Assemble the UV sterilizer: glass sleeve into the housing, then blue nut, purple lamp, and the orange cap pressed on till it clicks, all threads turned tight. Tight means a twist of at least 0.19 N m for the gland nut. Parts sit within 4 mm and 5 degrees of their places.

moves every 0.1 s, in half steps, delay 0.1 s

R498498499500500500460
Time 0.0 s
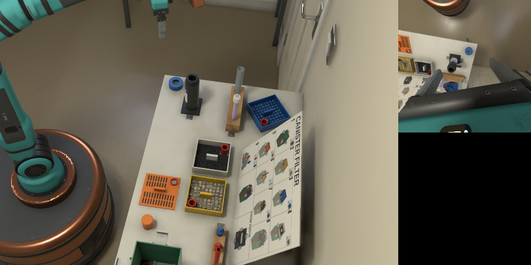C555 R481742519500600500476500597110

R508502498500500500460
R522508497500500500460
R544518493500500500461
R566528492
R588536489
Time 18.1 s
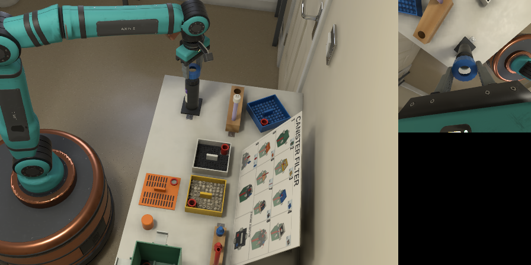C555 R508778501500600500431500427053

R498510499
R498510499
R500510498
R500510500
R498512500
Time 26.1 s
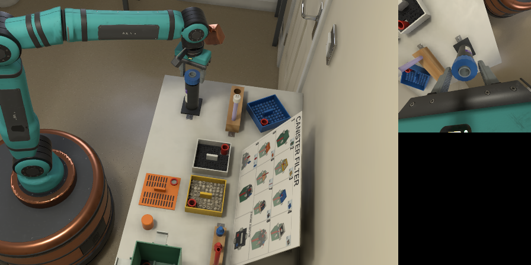C555 R508786501500600500409500541062

hold
hold
hold
R498496500500500500481
hold
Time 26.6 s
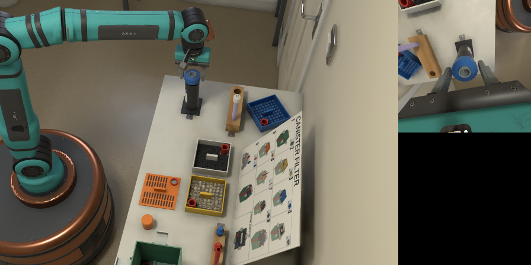C555 R508786501500600500401500512062

hold
hold
R498498500500504500500
R498498500500538500500
R498498500502582500500
R498498500502622500500
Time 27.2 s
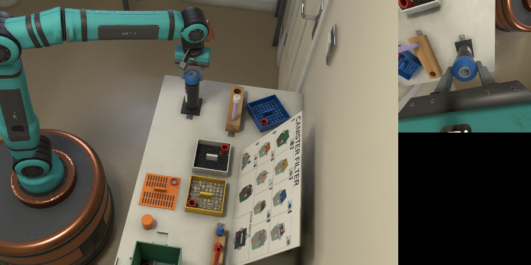C555 R508786501500600500401500516053

R498498500502642500500
R498498500502650500500
R498498500502652500500
R498498500502652500500
R498498500502652500500
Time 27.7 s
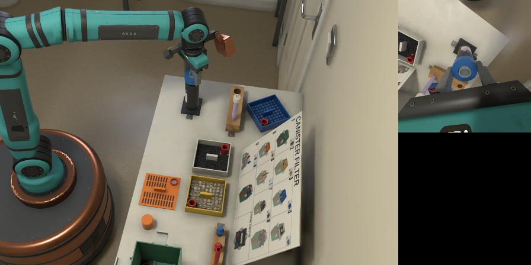C555 R508786501500600500452500588053

R498498500502652500500
R498498500502652500500
R498498500502652500500
R498498500502652500500
R498498500501652498500
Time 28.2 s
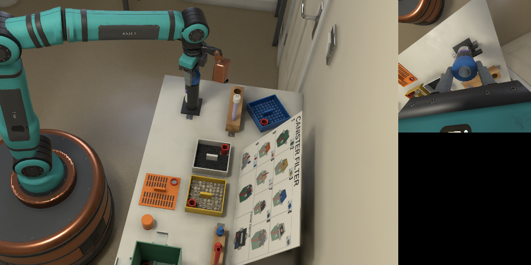C555 R508786501500600500552500585053

R498498500501652498500
R498498500501654498500
R498498500500654498500
R498498500500652498500
R498498500500652498500
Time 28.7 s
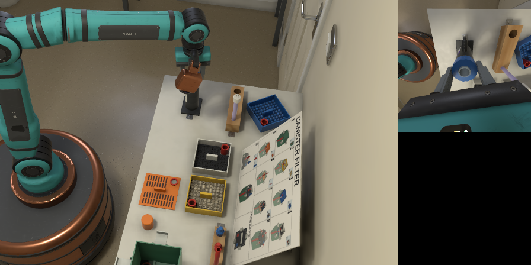C555 R508786501500600500600500508053

R498498500500652498500
R498498500500650498500
R500498500500614498500
R500498500500570498500
hold
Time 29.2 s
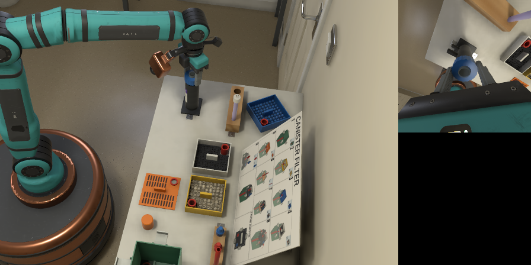C555 R508786501500600500551500414053

hold
hold
hold
R498498500500500498510
R498498500500498498508
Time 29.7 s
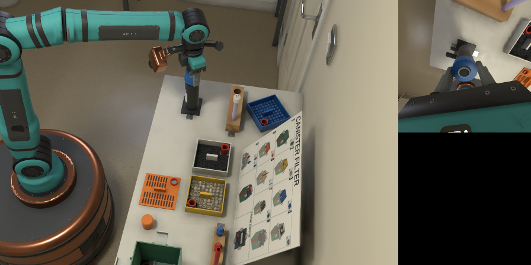C555 R508786501499600500539500408053

hold
hold
R498496499500484500500
R500496498500446500500
R500496498500406500500
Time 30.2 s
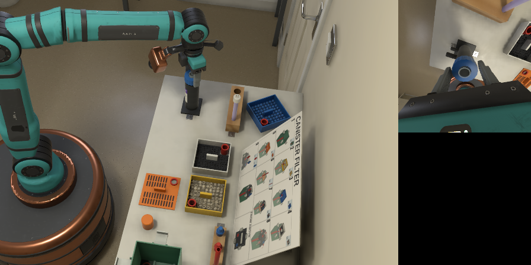C555 R508786501500600500541500409061

R498498500500378500500
R498498500498366500500
R498498500498362499500
R498498500500362498500
R498496500500362500500
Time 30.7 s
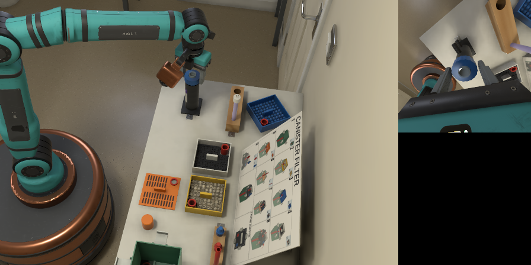C555 R508786501500600500588500453061

R498496500500362500500
R498498500500360500500
R498498500500360498500
R498498499500362498500
R498498499500362498500
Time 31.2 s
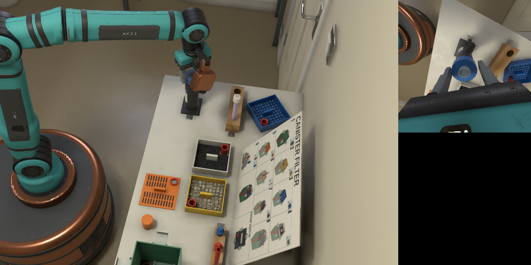C555 R509786501500600500589500545061

R498498499500362500500
R498498500500362500500
R498496500500362500500
R498496500500362500500
R498496499500362500500
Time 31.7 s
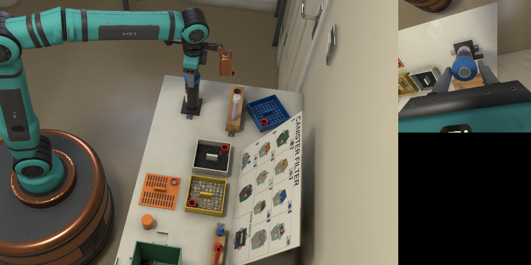C555 R508786501500600500515500599061

R498498499500362500500
R498498499500360500500
R498498500500360500500
R498498500500360500500
R498498500500378500500
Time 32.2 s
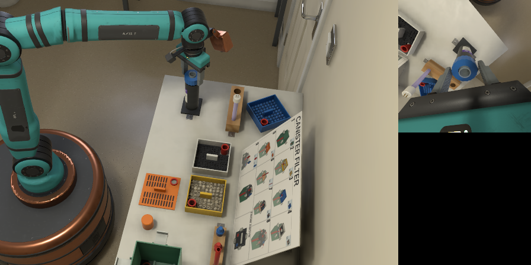C555 R508786501500600500428500569061

R498498499500416500500
hold
hold
hold
hold
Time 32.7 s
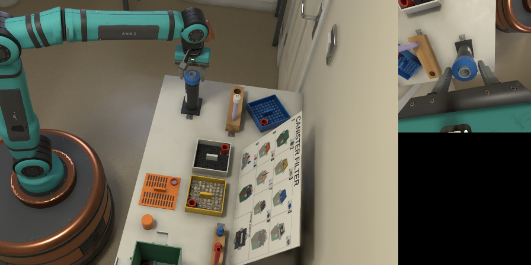C555 R508786501500600500401500512061

R498498500500500500481
hold
hold
hold
R498498500500504500500
R498498500502538500500
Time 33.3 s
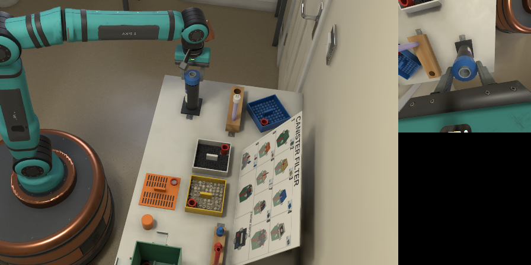C555 R508786501500600500401500511053

R500498500502584500500
R500498500502622500500
R500498500502642500500
R500498500502650500500
R500498500502652500500
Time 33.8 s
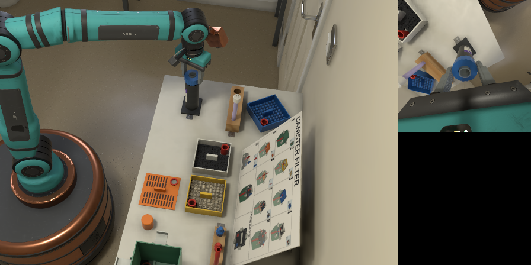C555 R508786501500600500420500560053

R500498500500652500500
R500498500500652500500
R500498500500652500500
R500498500501652498500
R500498500501652498500
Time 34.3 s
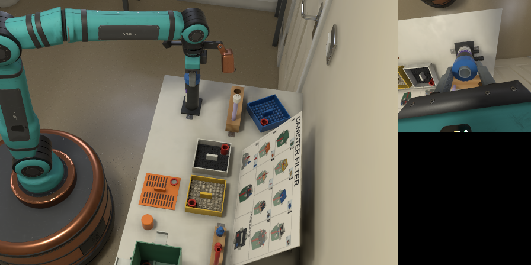C555 R508786501500600500502500600053

R500498500501652498500
R500498500501654498500
R500498500501654498500
R500498500500654498500
R500498500500652498500
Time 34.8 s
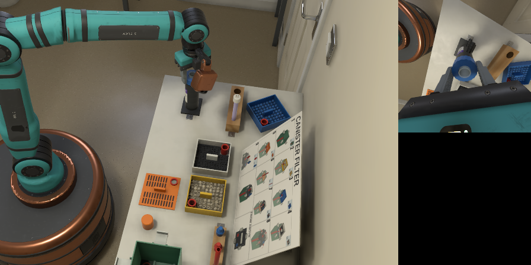C555 R508786501500600500587500549053

R500498500500652498500
R500498500500652498500
R500498500500652498500
R500498500500650498500
R500498500500614498500
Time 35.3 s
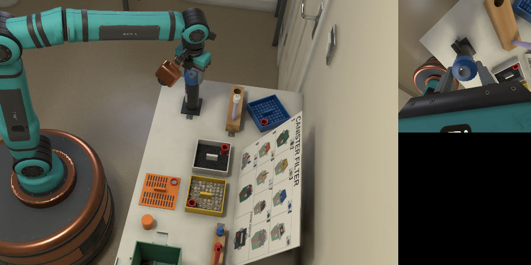C555 R508786501499600500580500440053

R500498500500570498500
hold
hold
hold
hold
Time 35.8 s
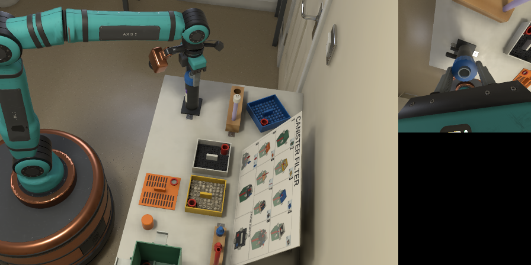C555 R508786501499600500540500409053

R500498500500500498510
R500498500500498498508
hold
hold
R498496499500482500500
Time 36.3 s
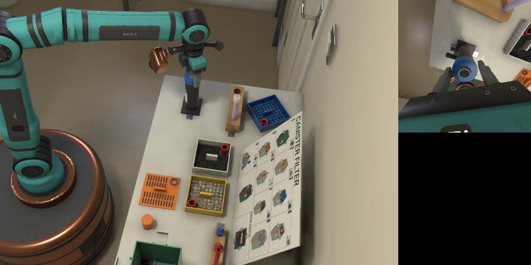C555 R509786501500600500540500408061

R498498499500440500500
R498498499500396500500
R498498500500366500500
R498498500500354498500
R498496500500350498500
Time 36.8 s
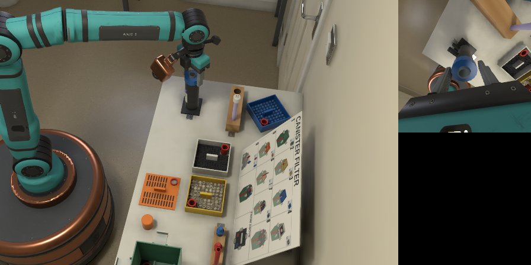C555 R509786501500600500575500434061

R498498500500348498500
R498498499498348500500
R498498499498348500500
R498498500500348500500
R498496500500348500500
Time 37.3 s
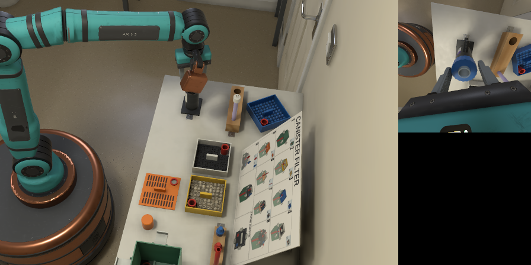C555 R509786501500600500595500531061

R498496500500348498500
R498498499500348498500
R498498499500348500500
R498498499500348500500
R498498500500348500500
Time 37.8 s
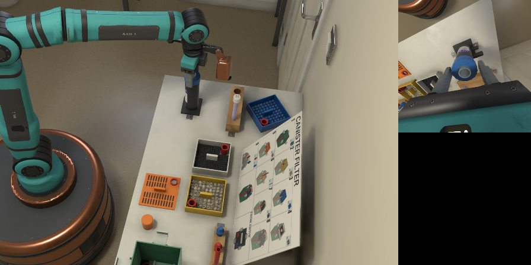C555 R509786501500600500530500595061

R498498500502348500500
R498498500500348500500
R498498499500348500500
R498498499500346500500
R498496499500346500500
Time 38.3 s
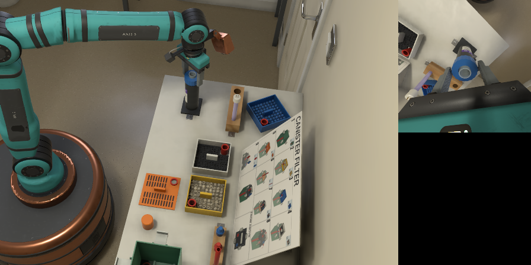C555 R509786501500600500425500567061

R498496500500348502500
R498496500500348502500
R498498500500348502500
R498498500500348500500
R498498499500348500500
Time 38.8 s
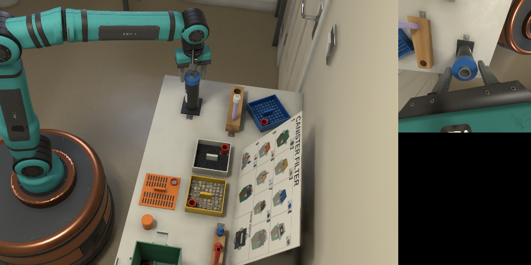C555 R508786501500600500405500468061

R498498499500366500500
R500498498500408500500
R500498500
hold
hold
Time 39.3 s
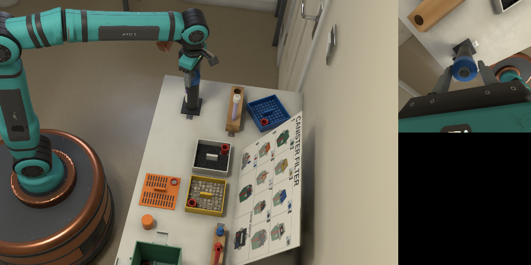C555 R509786501500600500457500410061

hold
R498498500500500500481
hold
R498498500
hold
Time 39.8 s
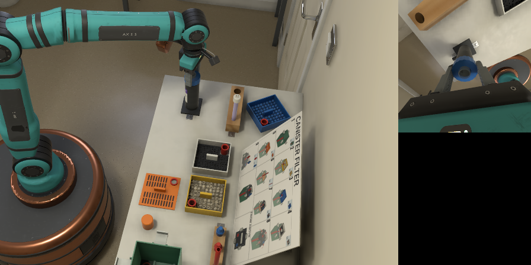C555 R509786501500600500459500409053

R498498500500502500500
R498498500500536500500
R496498501500580500500
R496498501500620500500
R496498501500638500500
R496498501500644500500
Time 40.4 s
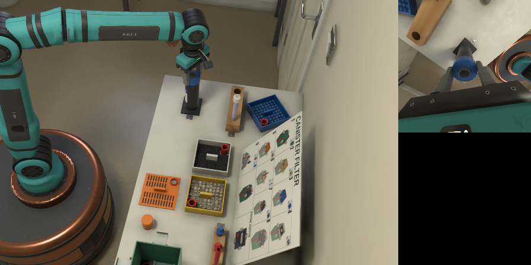C555 R509786501500600500425500434053

R496498501500646500500
R498498500500648500500
R498498500500648500500
R498498500500648500500
R499498502500648500500
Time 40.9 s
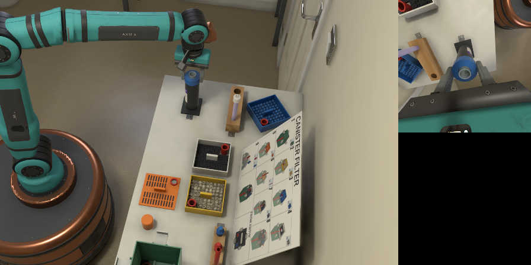C555 R508787501500600500404500528053

R499498502502648500500
R499498502502648500500
R499498502502648500500
R500498500502648500500
R500498500502648500500
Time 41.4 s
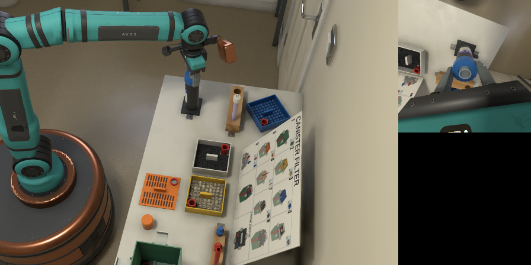C555 R508787501500600500473500596053

R500498500502648500500
R500498500502648500500
R500498500502648500500
R500498500501648498500
R500498500501648498500
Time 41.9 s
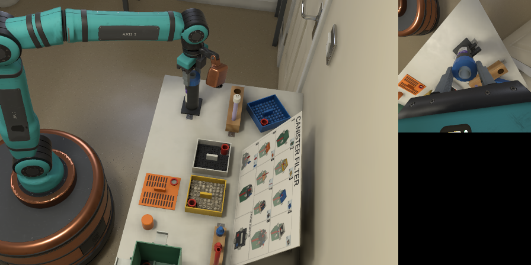C555 R508787501500600500567500574053

R500498498501648498500
R500498498501648498500
R500498498500648498500
R500498498500648498500
R498498499500636498500
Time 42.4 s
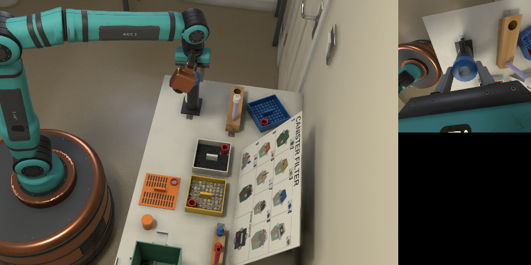C555 R508787501500600500600500492053

R498498499500622498500
R498498499500600498500
R498498499500580498500
R498498499500552498500
R498498499500530498500
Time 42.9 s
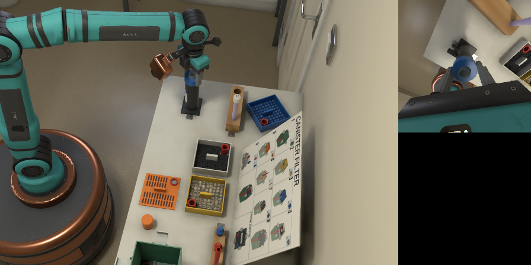C555 R508787501500600500560500420053

hold
hold
hold
hold
R498498499500502500510
hold
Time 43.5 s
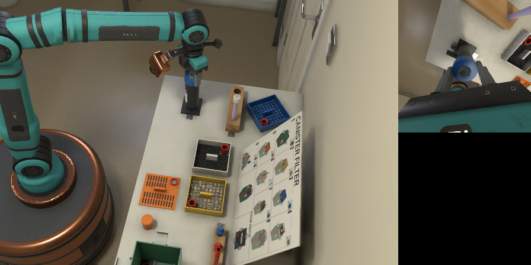C555 R508787501500600500553500415053

hold
hold
R498492500
R498476500
R500458498
R503440497500498500500
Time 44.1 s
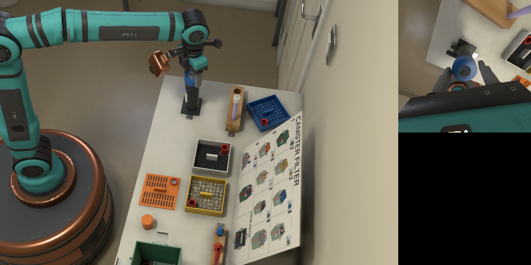C555 R508786501500600500553500415063

R518434487500494500500
R543442473500492500500
R571458456500492500500
R599476441500490500500
R613488431500490498500
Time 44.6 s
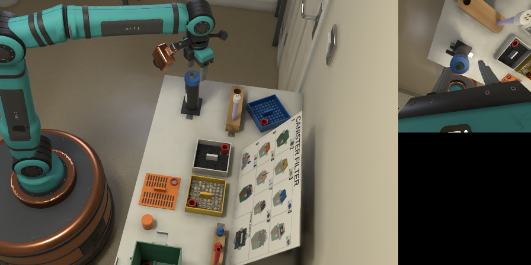C555 R512776499500600500555500417063

R622496425500488498500
R618502426500490498500
R609512432500490500500
R589526443500492500500
R561544462
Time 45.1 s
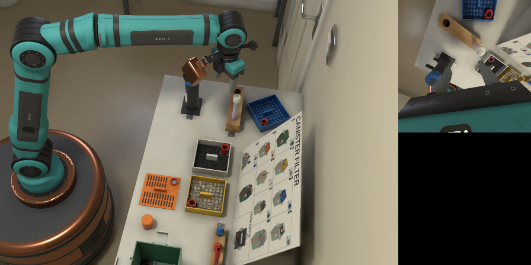C555 R537775484500600500561500421063

R534552477
R513550493
R504540499498500499500
R500524500
hold
